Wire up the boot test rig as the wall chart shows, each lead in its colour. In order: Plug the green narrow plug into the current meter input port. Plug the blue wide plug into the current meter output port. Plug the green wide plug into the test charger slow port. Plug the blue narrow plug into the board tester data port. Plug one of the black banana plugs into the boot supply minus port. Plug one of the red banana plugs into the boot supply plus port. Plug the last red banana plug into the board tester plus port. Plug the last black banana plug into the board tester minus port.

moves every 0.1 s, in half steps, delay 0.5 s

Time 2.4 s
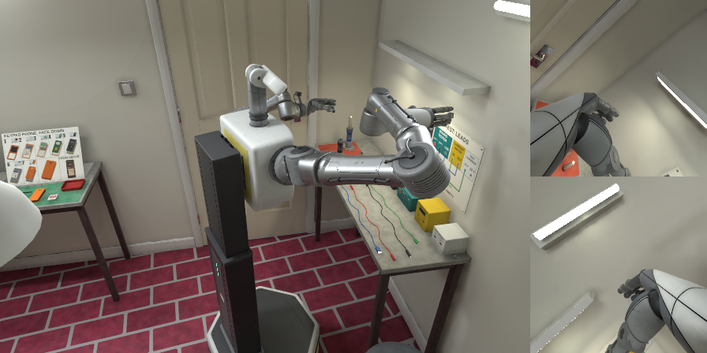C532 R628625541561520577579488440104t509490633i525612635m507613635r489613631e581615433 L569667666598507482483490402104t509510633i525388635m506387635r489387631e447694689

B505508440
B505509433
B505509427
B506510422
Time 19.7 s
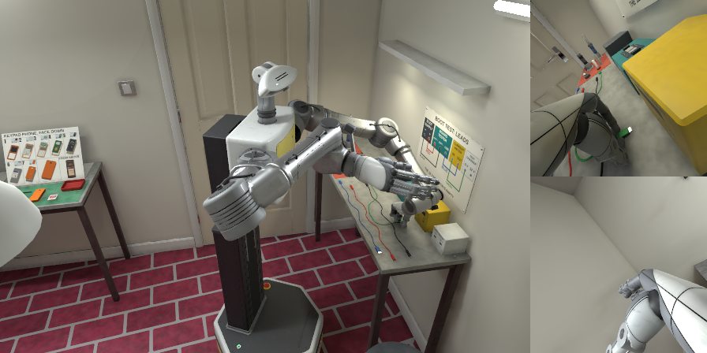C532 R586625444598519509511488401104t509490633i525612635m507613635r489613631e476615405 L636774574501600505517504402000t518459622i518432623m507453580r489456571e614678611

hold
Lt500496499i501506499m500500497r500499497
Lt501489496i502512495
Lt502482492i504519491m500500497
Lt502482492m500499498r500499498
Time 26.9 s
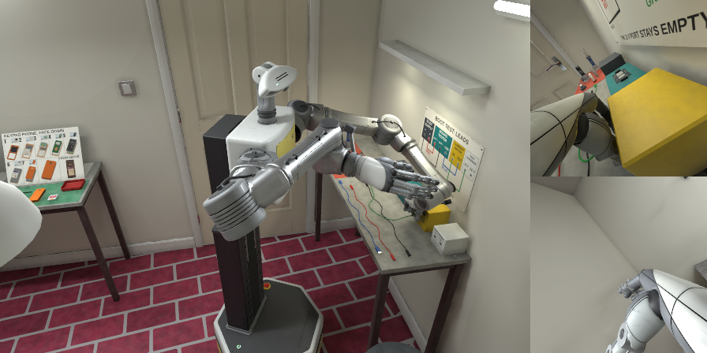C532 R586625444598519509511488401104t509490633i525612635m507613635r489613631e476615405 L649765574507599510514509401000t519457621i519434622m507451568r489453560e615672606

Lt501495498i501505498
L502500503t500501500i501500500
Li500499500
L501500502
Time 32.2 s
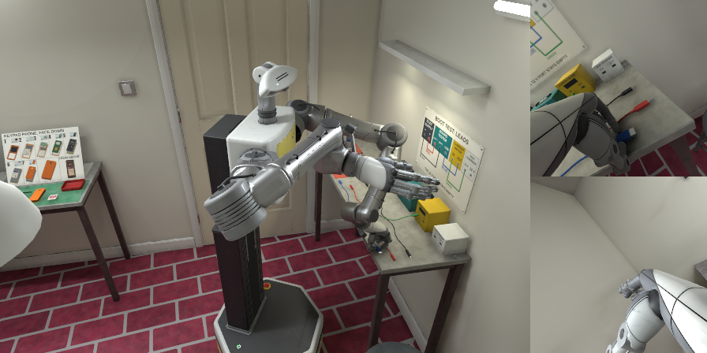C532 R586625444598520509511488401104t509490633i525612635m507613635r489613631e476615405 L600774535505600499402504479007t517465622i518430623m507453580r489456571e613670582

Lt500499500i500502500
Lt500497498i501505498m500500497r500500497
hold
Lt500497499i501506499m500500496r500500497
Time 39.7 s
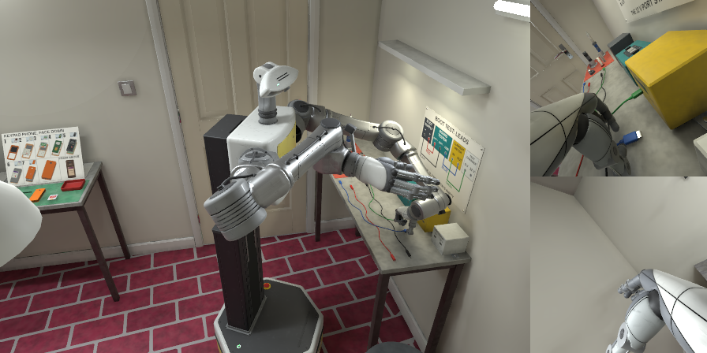C532 R586625444598519509511488401104t509490633i525612635m507613635r489613631e475615405 L634768559502600504520503402014t516470622i517427624m507453580r490457570e615675599

L518518511500514500500
L520526511500516500500
L518528508498514501500
L510528506
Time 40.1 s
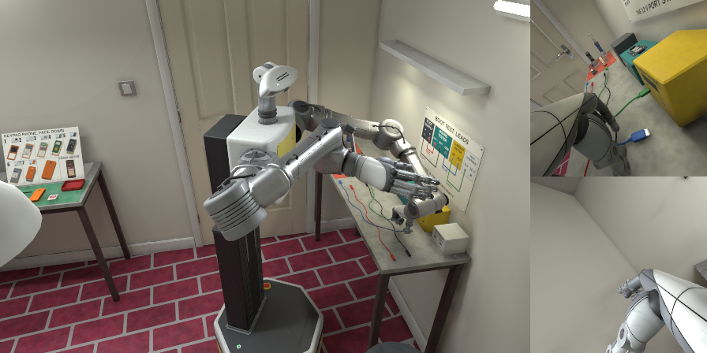C532 R586625444598520509511488401104t509490633i525612635m507613635r489613631e475615405 L632766558502600504520503402014t516470622i518428624m507453580r489456571e615674600

L502522503
hold
L498510504i500501500
L499508503500500500500t501496501i501504501
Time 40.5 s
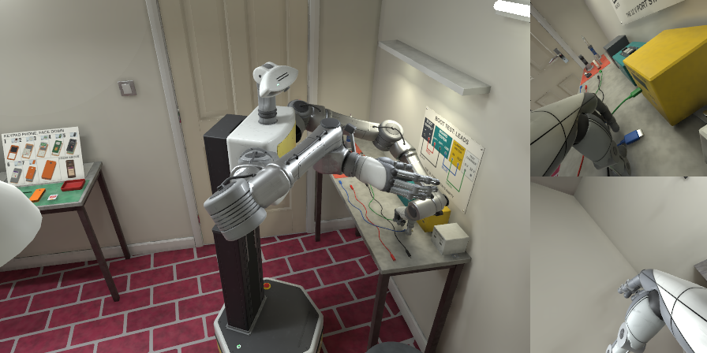C532 R586625444598520509511488401104t509490633i525612635m507613635r489613631e475615405 L635770560501600504513504401014t516470622i518428624m507453580r489456571e615676599

hold
hold
Lt501496500i501505500
L499510503t500495500i500505500
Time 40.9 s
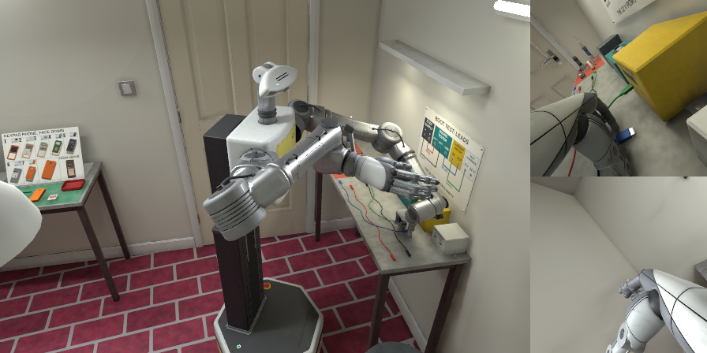C532 R586625444598519508511488401104t509490633i525612635m507613635r489613631e475615405 L636773560501600503509503400014t516470622i518428623m507453580r489456571e614677598

Li500505500
Lt500496500
Lt501496500i501505500
hold
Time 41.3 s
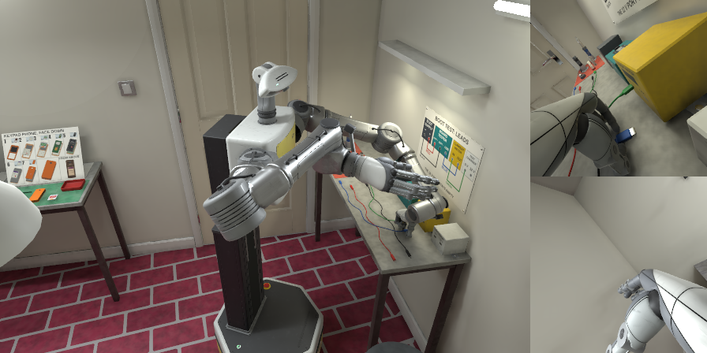C532 R586625444598519509511488401104t509490633i525612635m507613635r489613631e476615405 L636773560502600504509504401011t517468622i518428624m507453580r489456571e614677598

Lt501496500
Lt500499501
Lt500499500i500502500
Lt500496499i501505499m500500497r500500497
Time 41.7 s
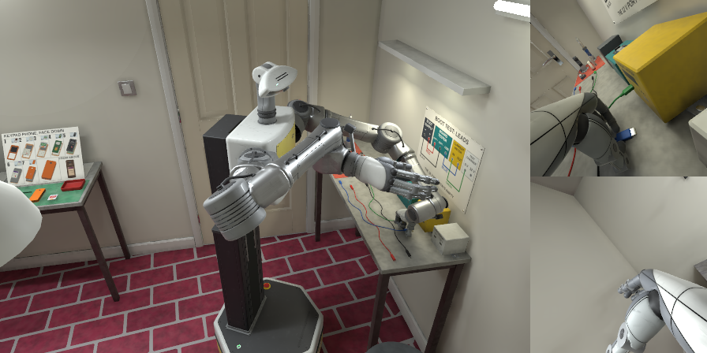C532 R586625444598519509511488401104t509490633i525612635m507613635r489613631e476615405 L636773561502600504509504401006t517464622i518430623m507453580r489456571e614677598

Lt500496499
Lm500500496r500500497
Lt500497499m500500497r500500497
hold
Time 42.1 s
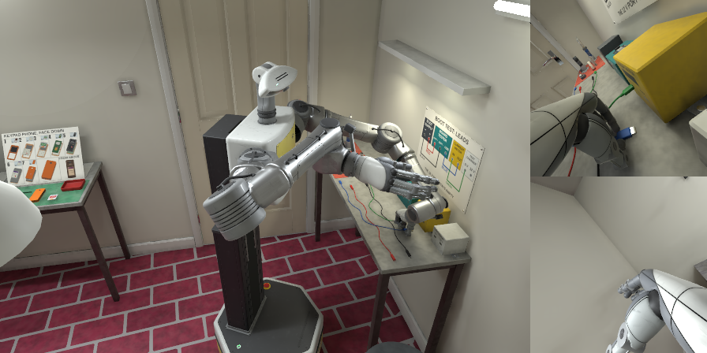C532 R586625444598519509511488401104t509490633i525612635m507613635r489613631e476615405 L636774561502600504509504401003t518461622i518430623m507453580r489456571e614678598

Lt500497499m500500497r500500497
Lt500496499i501506499m500500497r500499497
Lt500493498i501510498m500500497
Lt500492497i501511497m500500497r500499497
L497504499t500492497m500500497
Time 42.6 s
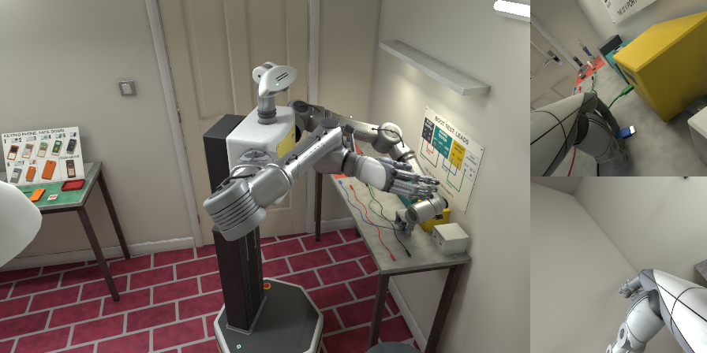C532 R586625444598519509511488401104t509490633i525612635m507613635r489613631e475615405 L636774560502600504509504401002t518460621i518430623m507453575r489456567e614678598

L497502499t501492497m500500497r500499498
L499500498t500492497m500499498r500499498
L499496498t500492498m500499498
L498494501
L498490501t501492497i502510496r500499500
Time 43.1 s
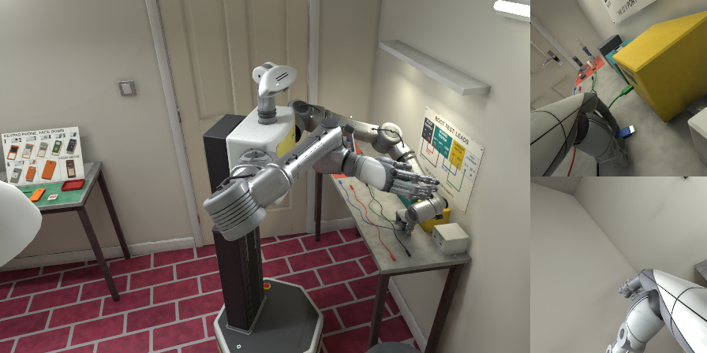C532 R586625444598519509511488401104t509490633i525612635m507613635r489613631e475615405 L636774561502600504509504401001t518459621i518431622m507453572r489455563e614678598

L499488503
L497488502
L497492502
hold
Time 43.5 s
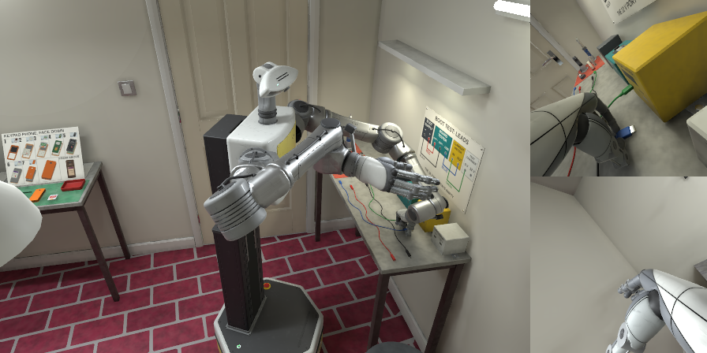C532 R586625444598520509511488401104t509490633i525612635m507613635r489613631e475615405 L636774560501600504509504400001t518459621i518432623m507452568r489454561e614677598

L499498503
hold
hold
hold
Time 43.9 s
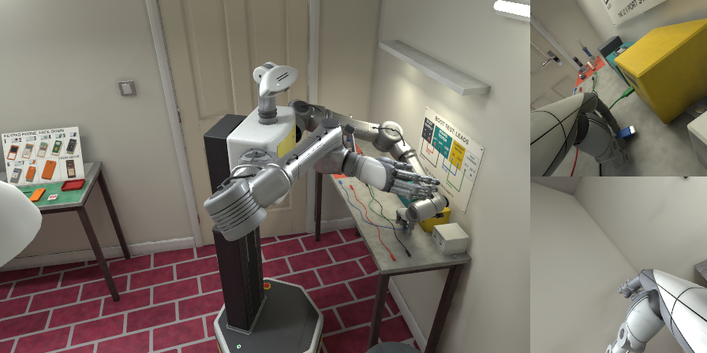C532 R586625444598520509511488401104t509490633i525612635m507613635r489613631e475615405 L636772560501600503509503400001t518459621i519432623m507452568r489453560e614676599

L501490502501494497500t501489496i502512495
L504480502502486496500t501489496
L506470503503478494500t501488496i502513495
L512466505504476491500t501488496
L521474504503482494500t501488496
L526488506t501488495
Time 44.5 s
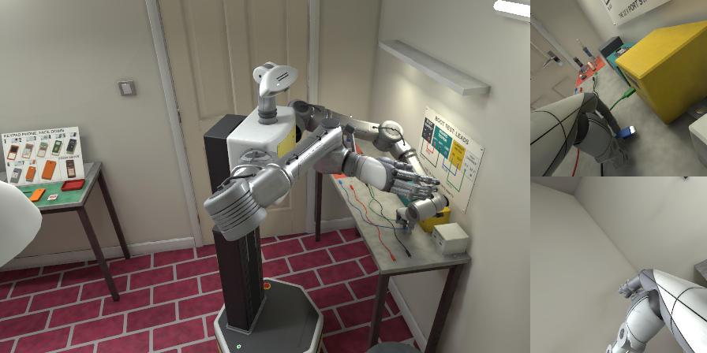C532 R586625444598520509511488401104t509490633i525612635m507613635r489613631e475615405 L636771560501600503509503400001t518459621i519432623m507452568r489453560e614676599

L516496505t501488495
Lt501488495
Lt501488495
Lt501488496
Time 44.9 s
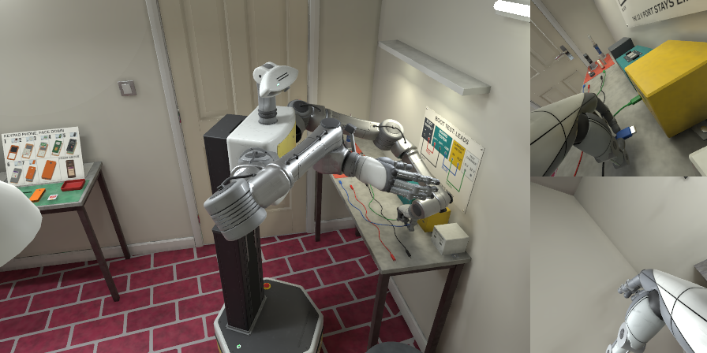C532 R586625444598520509511488401104t509490633i525612635m507613635r489613631e475615405 L638766560505600506523505403001t518459622i518433623m507452568r489453560e615674599

L499500503t501486495i502515493
L505500504t502482492i504519490
L509500504t502481492
L514500504t502480492i503520490
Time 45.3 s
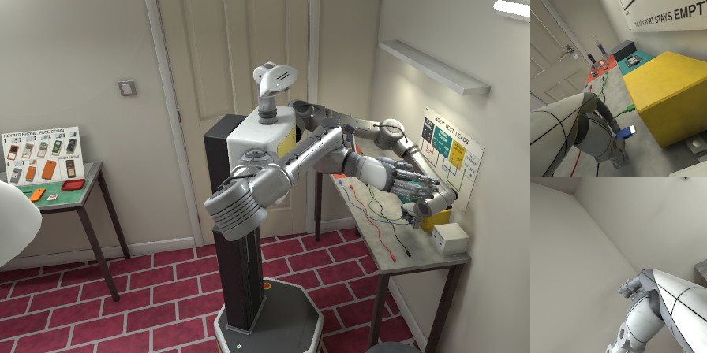C532 R586625444598520509511488401104t509490633i525612635m507613635r489613631e475615405 L642764561506600507526505404001t518459621i518433623m507452568r489453560e615673598

L515500506t502481492
L515498506t502481492
L511498503t502480491
L508498502499500498500t502480491
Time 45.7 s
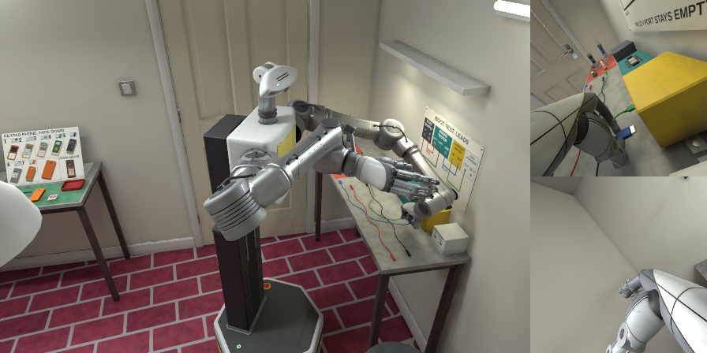C532 R586625444598520509511488401104t509490633i525612635m507613635r489613631e475615405 L642765561506600507526505404001t518459622i519433623m507452568r489453560e615673598

L509498504t502480491
L509498504t502481492
L508498502t502481492
L509500504t502481492
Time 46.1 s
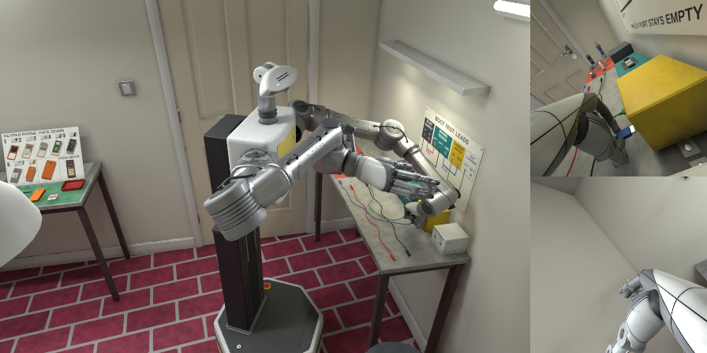C532 R586625444598520509511488401104t509490633i525612635m507613635r489613631e475615405 L645765562506600507526505404000t518459622i518433623m507452568r489453560e615673597

L512500505t502481492
L513500506t502481492
L513498506t502481492
L513500506t502481492
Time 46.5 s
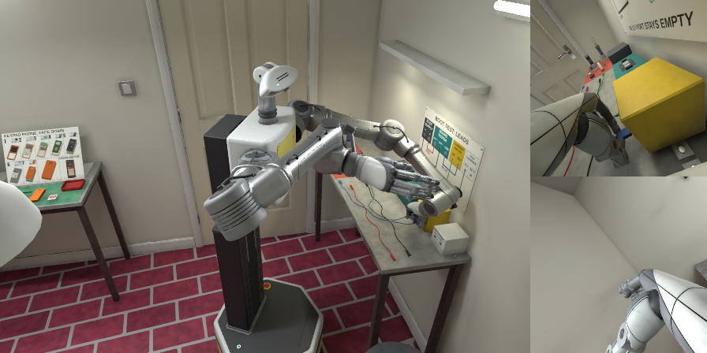C532 R586625444598519509511488401104t509490633i525612635m507613635r489613631e475615405 L647765562506600507526505404000t518459621i518433623m507452568r489453560e615673596

L511500507t502481492
L510500506t502481492
L507500505t502481492
Lt502481492
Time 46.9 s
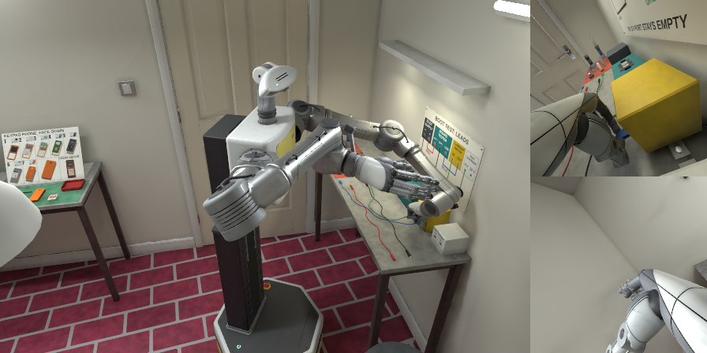C532 R586625444598519509511488401104t509490633i525612635m507613635r489613631e475615405 L648765562506600507526505404000t518459621i518433623m507452568r489453560e615674595

L506498503t502481492
Lt502481492
L507500505t502481492
Lt502481492
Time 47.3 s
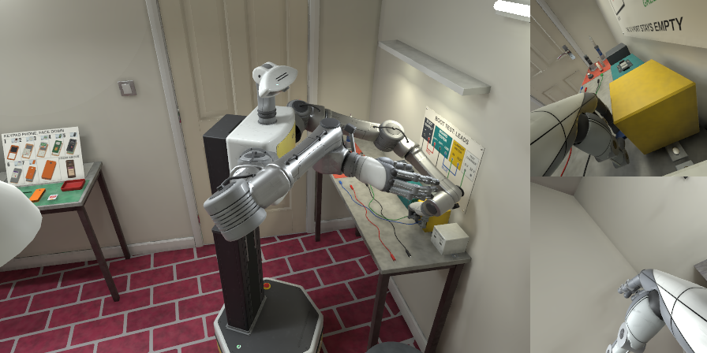C532 R586625444598519508511488401104t509490633i525612635m507613635r489613631e476615405 L650765562506600507526505404000t518459621i518433623m507452568r489453560e615674595

Lt502481492
Lt502481492
Lt502481492
Lt502481492
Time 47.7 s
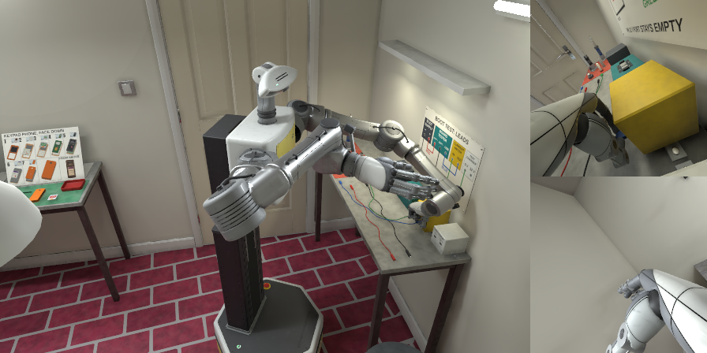C532 R586625444598519509511488401104t509490633i525612635m507613635r489613631e476615405 L650765562506600507526505404000t518459621i518433623m507452568r489453560e615674595

L500498504t502481492
L495498503t502481492
L495500503t502481492
Lt502481492
Lt502481492
Lt502481492
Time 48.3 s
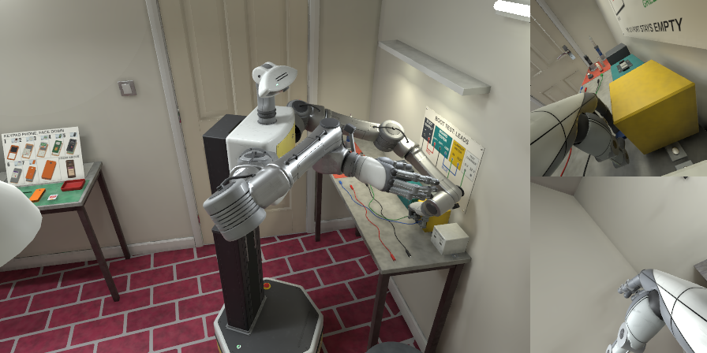C532 R586625444598519509511488401104t509490633i525612635m507613635r489613631e476615405 L650765562506600507526505404000t518459621i518433623m507452568r489453560e615674595

Lt502481491i504520489
Lt502481491
Rm500499500 Lt502481492
Ri497500500m499484499r500491501 L497498502t502481492i504520490
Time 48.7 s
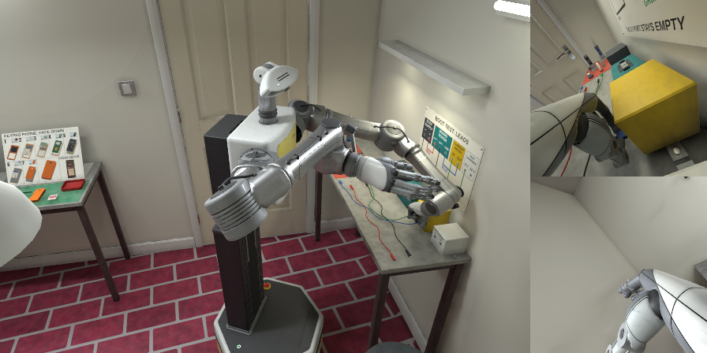C532 R586625444598520509511488401104t509490633i525612635m507613635r489613631e475615405 L649765562507600507526505404000t518459622i519433623m507452568r489453560e615674596

Ri494500500m498457486r499460495 Lt502481492
Ri493500499m499441461r500434467 Lt502481492
Ri494500499m501453449r500443446 Lt502481492
Rm502478460r502471451 Lt502481492
Rm501495481r501494473 Lt502481492
Rr501501490 Lt502481492
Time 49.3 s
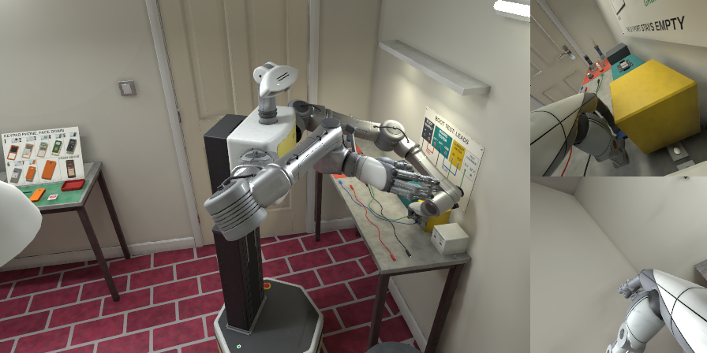C532 R586625444598520509511488401104t509490633i524612635m506609635r489611632e475615405 L649765562506600507526505404000t518459621i519433623m507452568r489453560e615674596

Rr500501495 Lt503481492
R499500503t500504501i500493502r500501497 Lt503481492
R504512500498500505500t501507501i500489502 L501500502t503481492
R511528496497500511500t501510500i500487501 L504500502t502486494i501516492
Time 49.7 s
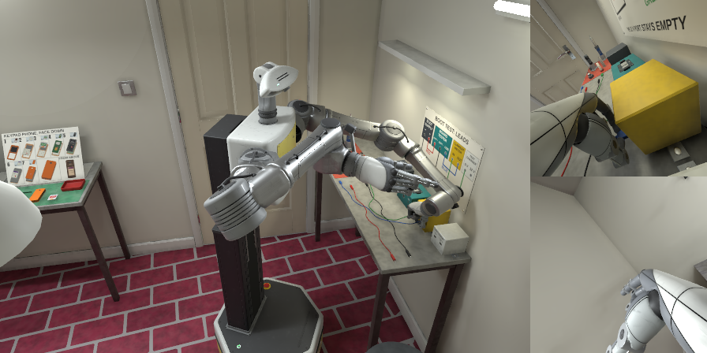C532 R586625444598520509511488401074t509490633i517612634m506548586r489543583e475615405 L649765562506600507526505404000t518459621i521433623m507452568r489453560e615674596

R523552492497502520500t502510500i500488500 L504500502t501495498i500506498
R534572490495502528500t502510500i500490497 L503498501t500501500i501500500
R541592488495502535500t502510497i500490493 L498484501i501500500
R539604487494502538500t502510494i500490490 L490466499t500501500i501500500
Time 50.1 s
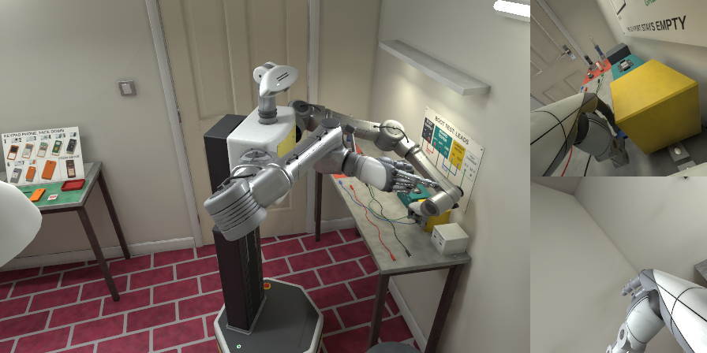C532 R586625444598520509511488401073t509491633i516611634m506547581r489544572e475615405 L649765562506600507526505404000t518458621i521433623m507452568r489453560e615674596

R531610489493502541500t502510491i500491491e560520496 L470444496i500500499
R525612491493500541500t503510491i501491495e559522499 L450430494t499504500i499497500m500500501r500501501
R518612495492498539500t502510494i501490498e559526499 L435422495t498510500i498493500m500501506r500502505e513440518
R513614495493498541500t502509497i501490500 L426420496i497495500r500501506e510422506
